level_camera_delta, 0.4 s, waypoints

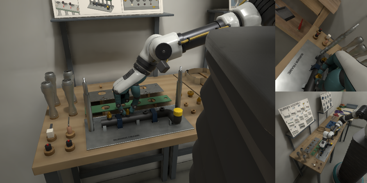R -40 338 552, 1 100 0, -97 1 -25, 2, tips 14 34 124, 16 58 125, 7 44 65, -9 41 58, -21 40 52. Base. Camera 393, -1 44 90, 100 2 0

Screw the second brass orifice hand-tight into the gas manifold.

R500500499499577500498t504509497i501490497m500501497r499502498l500502498
